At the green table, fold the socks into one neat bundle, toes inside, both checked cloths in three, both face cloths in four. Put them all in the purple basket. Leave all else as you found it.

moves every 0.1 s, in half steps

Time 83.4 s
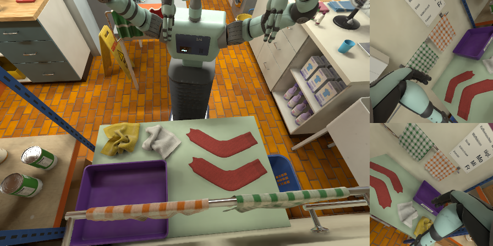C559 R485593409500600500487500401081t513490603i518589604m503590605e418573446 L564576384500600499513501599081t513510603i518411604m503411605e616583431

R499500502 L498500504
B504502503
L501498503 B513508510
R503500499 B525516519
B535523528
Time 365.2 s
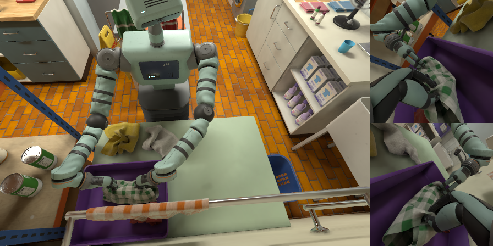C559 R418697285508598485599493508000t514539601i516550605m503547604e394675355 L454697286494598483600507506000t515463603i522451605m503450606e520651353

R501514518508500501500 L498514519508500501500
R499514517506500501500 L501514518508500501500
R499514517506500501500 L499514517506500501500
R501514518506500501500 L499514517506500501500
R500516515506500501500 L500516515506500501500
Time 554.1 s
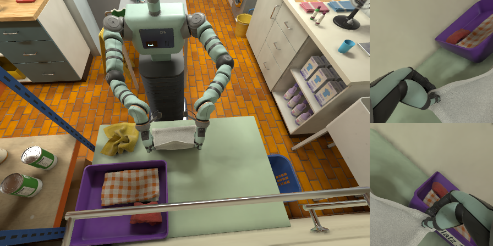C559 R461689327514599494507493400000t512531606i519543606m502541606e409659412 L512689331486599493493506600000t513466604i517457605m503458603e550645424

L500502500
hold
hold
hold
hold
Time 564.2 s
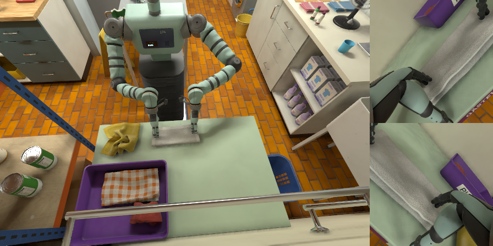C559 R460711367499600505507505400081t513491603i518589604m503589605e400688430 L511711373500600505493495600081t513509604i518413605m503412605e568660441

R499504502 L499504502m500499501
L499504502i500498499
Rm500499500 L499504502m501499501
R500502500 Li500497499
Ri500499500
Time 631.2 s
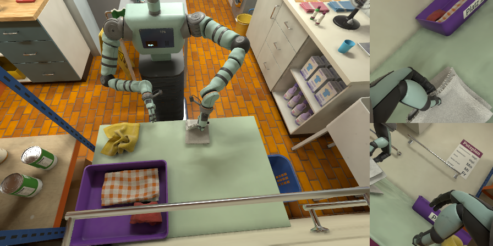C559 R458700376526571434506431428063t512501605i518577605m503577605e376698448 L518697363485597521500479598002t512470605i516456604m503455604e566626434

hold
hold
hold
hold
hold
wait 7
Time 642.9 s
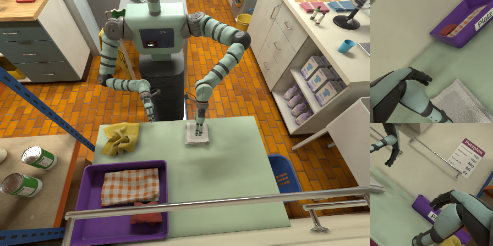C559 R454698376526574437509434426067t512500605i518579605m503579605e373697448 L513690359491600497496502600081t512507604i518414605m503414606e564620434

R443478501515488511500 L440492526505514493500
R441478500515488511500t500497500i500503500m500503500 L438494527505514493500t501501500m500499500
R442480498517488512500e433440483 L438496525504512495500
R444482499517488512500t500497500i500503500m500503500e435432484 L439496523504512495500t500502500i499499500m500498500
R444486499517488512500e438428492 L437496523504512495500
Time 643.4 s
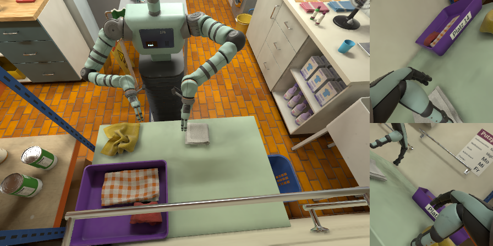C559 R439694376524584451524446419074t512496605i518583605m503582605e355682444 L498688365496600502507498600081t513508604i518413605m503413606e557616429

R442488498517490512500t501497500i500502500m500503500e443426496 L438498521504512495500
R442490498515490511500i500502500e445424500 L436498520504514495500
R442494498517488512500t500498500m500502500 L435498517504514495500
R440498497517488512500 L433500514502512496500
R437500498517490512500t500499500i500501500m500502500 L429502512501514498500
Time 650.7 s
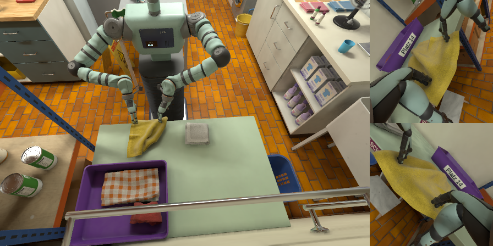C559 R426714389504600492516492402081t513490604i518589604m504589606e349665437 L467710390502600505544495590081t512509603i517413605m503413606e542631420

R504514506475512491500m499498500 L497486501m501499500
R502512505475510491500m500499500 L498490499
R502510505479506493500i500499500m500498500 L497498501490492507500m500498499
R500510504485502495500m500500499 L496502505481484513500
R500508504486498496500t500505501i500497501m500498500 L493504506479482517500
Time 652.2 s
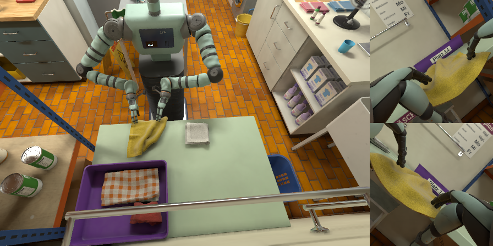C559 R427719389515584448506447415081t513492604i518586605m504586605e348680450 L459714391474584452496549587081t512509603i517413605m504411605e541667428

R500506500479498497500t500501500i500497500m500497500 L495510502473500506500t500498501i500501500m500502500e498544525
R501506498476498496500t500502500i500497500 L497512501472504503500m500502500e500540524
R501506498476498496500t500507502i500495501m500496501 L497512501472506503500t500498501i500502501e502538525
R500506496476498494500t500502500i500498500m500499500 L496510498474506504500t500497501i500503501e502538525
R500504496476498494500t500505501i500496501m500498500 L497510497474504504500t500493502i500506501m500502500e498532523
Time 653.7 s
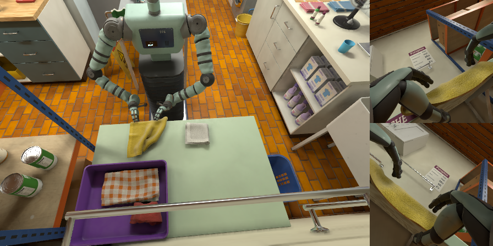C559 R427720384527530408503405470055t513504604i518572605m504572605e356692456 L457719386462528412499595530064t513499605i517423606m504422605e534689442

R500498500486498498500t500513500i500492500m500496500 L501502498487502501500t500488500i500508500m500505500
Rt500501500i500499500m500499500 Lt500500499i501500500m500501500
Ri500502500 Lt500503500i500498500
Lm500498500
Rm500501500 Lt500503500
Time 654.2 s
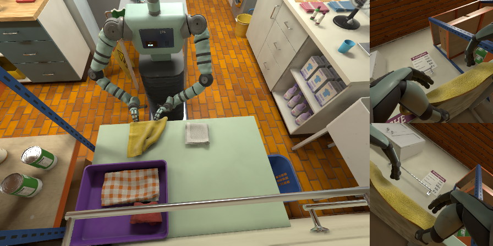C559 R427720384528524407502403476049t513508604i518570605m504570605e358692455 L457719386461522411499597525061t513498605i518424606m504424605e533690442

hold
R502498501
L502498501
hold
R502500501
hold
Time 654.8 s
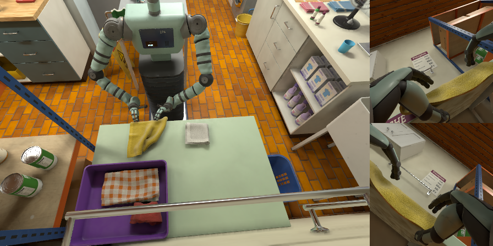C559 R427720383528524407502403476050t513508604i518571605m504570605e358693455 L457719386461523411499597525062t513498605i518424606m504424605e533690442

hold
R499498497494500499500 L500498496493498501500t500498500m500501500
R496496494487500499500 L500496489488498501500t500493500i500503500m500502500
R499494493486500498500 L502494490487500499500t500499500i500499500m500501500
R500494496486500498500t500502500i500498500m500498500 L501492494489500500500t500494500i500503500m500503500
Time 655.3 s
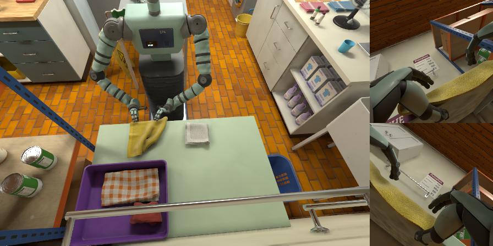C559 R427719382528516405501401483050t513508604i518571605m504570605e360694455 L457718384462516409499598518057t513494605i517425606m504425605e531690442

R501492498t500505500i500497500m500499500 L500490496491500500500t500501500i500501500m500502500
R500490500496500500500t500503500m500498500 L500488500t500497500m500501500
R500490500t500504500i500497500 L502486501t500490500i500506500m500503500
R500490500498500499500t500510499i500493500m500496500 L502486501498500499500t500498500i500504500m500503500
R501490503t500503500i500497500m500496500 L499488502500500500500t500499500i501500500m500501500
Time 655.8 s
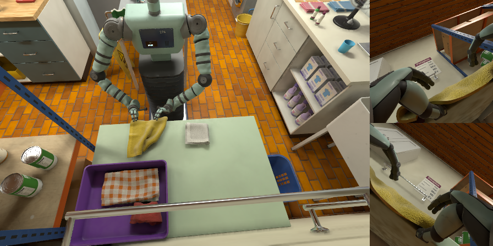C559 R427717381528512405500401488041t513513604i518566605m504568605e360694454 L457715383462512409499599514047t513489605i517430606m504428605e531690441

R500492504t500506500i500496500m500497500 L499488502502500501500t500495500i500502500m500503500
R499492506t500499500i500499500 L500488504504500502500t501489499i500506500m500504500
R500490509t500501500i500498500 L500488504504500500500t501481497i499510499m500506499
R500490509t500508498i500494499m500496499 L500486504504500500500t502472494i500513498m500508498
R500492509t500502500i500497500m500495500 L501488503506500501500t499504500i500499500m500501500
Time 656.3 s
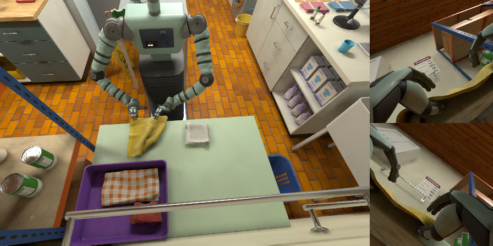C559 R427714383528512405500401488032t513518604i518561605m504564605e359693455 L457712383462516409499598518027t514476603i517439605m504435604e534688440

R500492504502500501500 L502490501506500501500t499512502
R499494502t500501500i500499500m500500501 L502490501506500501500t499514503i500494501m500499501
R500496500502500501500t501511498i500493498m500498499 L500490500508500501500t500506501m500499501
R500498500504500500500t500502500i500497500m500496500 L500490500508500501500m499500500
R501500498504500500500t500502500i500498500m500497500 L500490500508500501500
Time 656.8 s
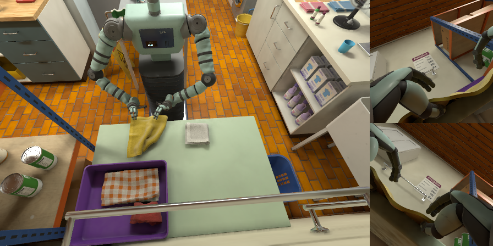C559 R426713383528514405501401485019t514526603i518555604m504559605e357692455 L457710383461522410498597525040t513487605i518434606m504434605e536686439

R502500496504500500500t499496502i500502502m500500501 L501490498508500501500
R501500498504500502500t499498501i500501501m500499500 L501492498506500501500
R499502502t500505499i500496499m500497499 L501492498504498500500m501500500
R501504503502500501500t500502500i500497500m500498500 L501492498504498500500
R501504503t500504500i500495500m500496500 L503494499504500500500
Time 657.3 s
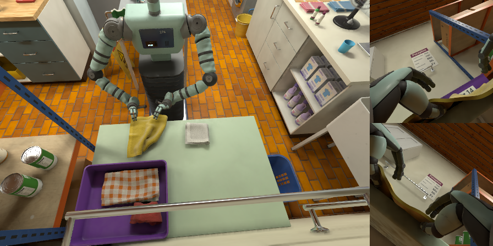C559 R427714382528517406501402482017t513526604i518554605m504556605e357692455 L457708382462528412497595531041t513487605i518434606m504434605e538684438

R501504503m500496501 L503494499504500500500
R501504503503500499500t500503500i500495500m500496500 L502494501
Rt500503500i500496500m500495500 L502496501504498500500
R499502502t500503500i500495500m500495500 L502496501
R499502502502500501500t500503500i500494500m500495500 L504496502504500500500
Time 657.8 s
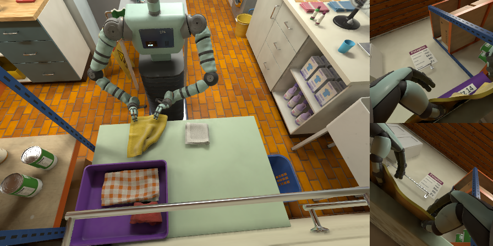C559 R427715382528519406501402481008t513529604i518548606m504550605e357692455 L458707382463532413497594535041t513487605i518434606m504434605e539683438

R501502503t500504500i500494500m500495500
Ri500494499m500495500 L504498502502500501500
Rt499504500i500493498m500495500 L504498502
R499498502t499505500m500495500 L505498502
Rt500506499m500494499 L505498502
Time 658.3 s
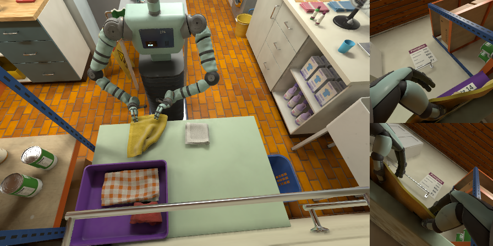C559 R427716382528519406501402480001t513530605i518543606m504544606e357692455 L458706382463533413497593537041t513487605i518434606m504434605e541682438

Rt500505499i499497499m500497499
R500498500t501516494i498490496m500494496
Rt503526488i498483492m500491494
Rt504531484i498479489m501489493
Rm501489494
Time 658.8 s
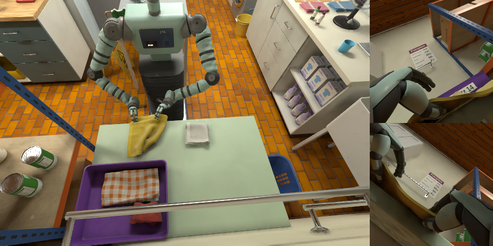C559 R427715382528519406501402480000t512532605i517542605m501542605e357692455 L459706382463533413497593537041t513487605i518434606m504434605e541682438

hold
Rt504529485
hold
hold
hold
L509498504500498500500
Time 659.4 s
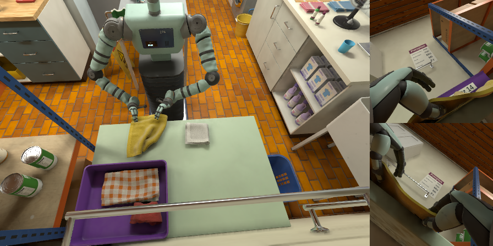C559 R426715382528520406501402480000t513533605i518542605m506542605e357692455 L459706382463533413497593537041t513487605i518434606m504434605e541682438

L515498505501494498500e508496501
L518500504499494497500
L521500503499496497500
L521500503501496498500
L518498504501494498500
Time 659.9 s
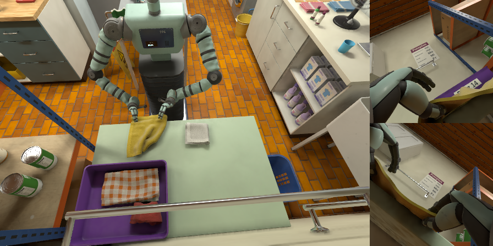C559 R427715382528520406501402480000t513533605i518542605m506542605e357692455 L465706382468534412497593537041t513487605i518434606m504434605e544682439

L518498504499494497500
L516498503499494497500
L516498503
L516500503501496498500
L516500503499494497500
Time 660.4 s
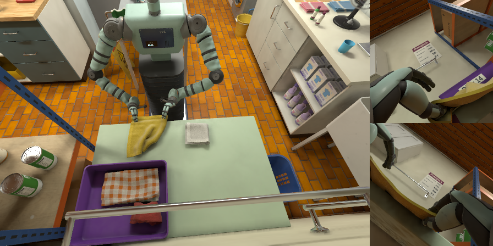C559 R427715382528520406501402480000t513533605i518542605m506542605e357692455 L469706383473535410497593537041t513487605i518434606m504434605e547682441

L516498503499494497500
L516498503
L514498504500496500500e506496501
L514498504499494497500
L514500502499494497500
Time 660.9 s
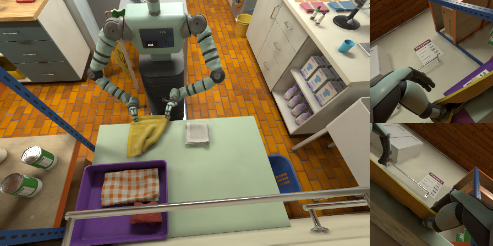C559 R426715382528520406501402480000t513533605i518542605m506542605e357692455 L474706383478535409497593537041t513487605i518434606m504434605e550682442

L516498503501494498500
L515498505501494498500
L514498504
L512498503499496497500
L512498503499494497500
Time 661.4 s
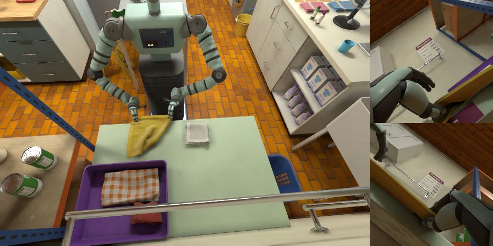C559 R427715382528520406501402480000t513533605i518542605m506542605e357692455 L478706383483536408497593537041t513488605i518434606m504434605e552682443

L512498503t499499500
L508498501500498500500
L504498502500498500500
hold
L499500502
hold
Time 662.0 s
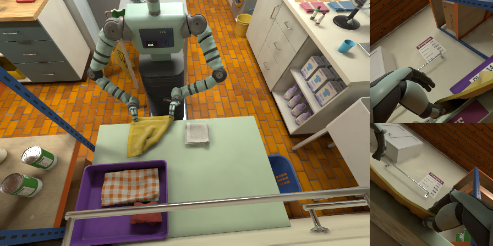C559 R427715382528520406501402480000t513533605i518542605m506542605e357692455 L479706383485536408497593537040t512487605i518434606m504434605e553682444

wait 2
L499500502498500499500t500498500i500502500m500502500
L498502504t501495499i500503499m500501500
L498502504498498499500t500498500i500502500m500502500
L499502502t500497500i500502500
L499504502498500499500t501489498i500507499m500504499
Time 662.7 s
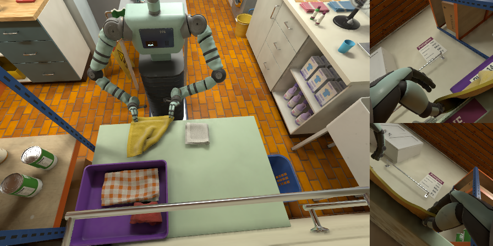C559 R427715382528520406501402480000t513533605i518542605m506542605e357692455 L479706383486535407497593536035t513484605i517437605m504436605e552683445

L499504502496500498500t500496500i500504500m500504500
L499502502t500498500i500504500m500504500
L499502502497498501500t499499501i500503501m500504501
L499504502m500504500
L500504504498500499500t500496500i500505500m500505500
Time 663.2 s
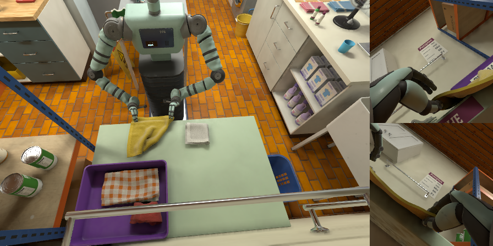C559 R427715382528520406501402480000t513533605i518542605m506542605e357692455 L479708383487533406497594534022t513478605i517443606m504442605e550685445

L500504504m500505500
L500504504498500499500t501494499i500505499m500502500
L500504504t501485496i500510497m500504499
L500506504497500501500t500497500i500504500m500504500
L500506504t499499501i500502501m500504500e495500496
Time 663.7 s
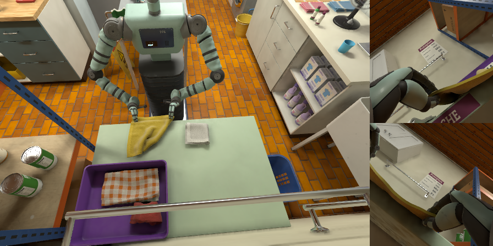C559 R427715382528520406501402480000t513533605i518542605m506542605e357692455 L479709384487531406497595532005t514467603i518452604m504448605e550686446

L500504504498500499500t499501502i500501502m500504501e498498495
L499502502498500499500t500498500i500504500m500504500
Lt500496500i500506500m500505500
L501500503498500499500t500495500i500507499m499505500
Li500507499m499505500
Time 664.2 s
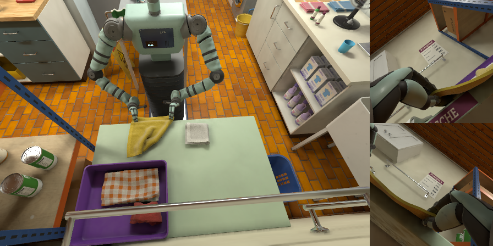C559 R427715382528520406501402480000t513533605i518542605m506542605e357692455 L479710384487530405498595530002t513469605i518455606m504454606e549686445

L499498502t500493500i500507498m500506500
Lt500497499i500504499m500507499
Lt501489497i499507498m501504498
L501498503t502477492i498514494m501507496
Lt503467485i497520490m501509494
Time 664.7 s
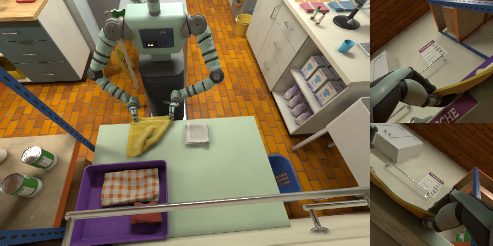C559 R427715382528520406501402480000t513533605i518542605m506542605e357692455 L479710384487530405498595530000t512469606i518457606m503457606e549686445

Lt504465483i497522488m501511493
hold
hold
hold
R502486501506500501500 L499494508502500501500m503510495
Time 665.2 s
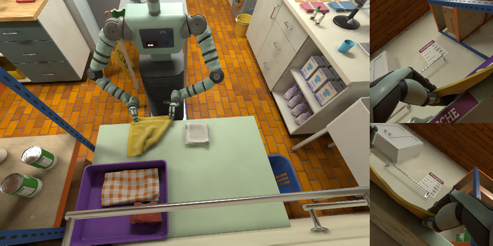C559 R427715382528520406501402479000t513533605i518542605m506542605e357692455 L479709385487530406498595530000t513467606i519457606m501458605e549686445

R501474498511500500500 L498490514
R501470498511500500500 L498488514502500501500
R500468496511500500500e481474489 L500484511504500502500
R500466496511500500500e482474487 L501482507
R500466496513500501500 L498480505503500499500
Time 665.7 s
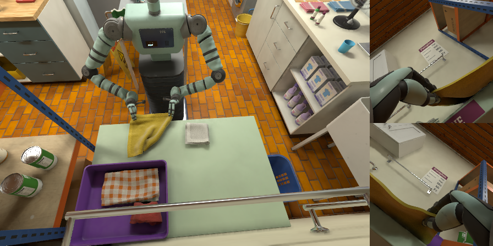C559 R427707381528531409502405468000t513533605i518542605m506542605e352686453 L478705387487533406497594533000t513467606i519458606m501458605e551685446

R501466494514500502500 L497476501509500500500
R500464491514500502500 L500470496514500502500
R500464491516500503500 L499466493517500501500
R500464491517500501500 L498462490517500501500
R498462490517500501500e485466485 L499458488517500501500e510470483
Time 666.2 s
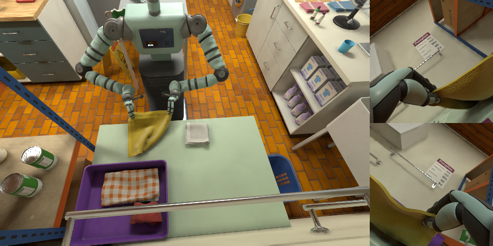C559 R426698378527546415503412453000t513533605i518542605m506541605e347679451 L478697385486546412497588547000t513467606i519458606m501459605e555680443

R498460490517500501500e484462482 L499456488519500502500e509468480
R497460492517500501500 L499454488519500502500e507472484
R496458494519500502500 L497454492517500501500e506476485
R498452495519500502500 L496450494519500502500e503474484
R497448497522500501500 L496448494521498503500e503474484
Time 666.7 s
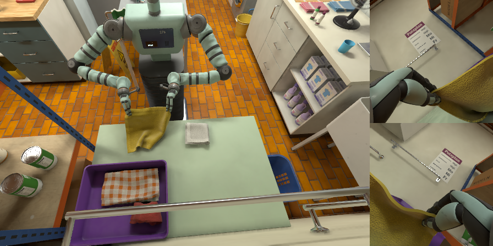C559 R425686376526561425504422438000t513532605i518541605m506541605e343668446 L477684382485561422495578562000t513467606i519458606m502459605e557672438

R496446498523500502500 L496444494521498503500e499472482
R495444498523500503500 L495442496522500501500
R495442496521500503500 L496440498523500502500
R497442497522500501500 L495438498523500503500e492470479
R496444498523500502500 L495442496521500503500
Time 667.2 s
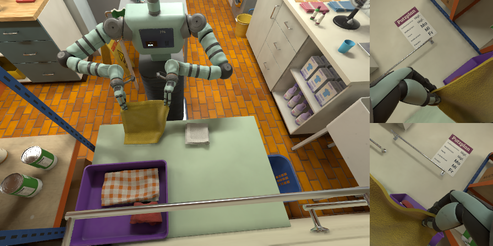C559 R424671375526576440506437423000t513532605i518541605m506541605e340653441 L476669381484576437494563577000t513467606i519458606m502459605e555664433

R496446500523500502500 L497446497522500501500
R497450503521500503500 L497448501522500501500
R498452505518502504500e500442489 L498450505520498500500
R498454510518502504500 L496454509518498499500
R496454514518500504500 L496456514518498499500e481466478
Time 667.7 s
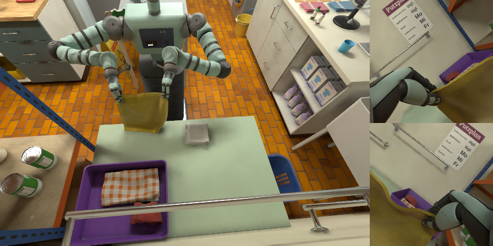C559 R423658377523586455507452412000t513532605i518541605m506541605e340637438 L475656382484587453493547588000t513467606i519458606m502459605e550657428

R496456518518500504500 L495456517518500499500
R497458523519502502500 L496456520518500499500
R496460524520502504500 L497458523518498499500
R498464525518500504500 L497464523516498498500
R499478517510500502500 L498478514511500500500
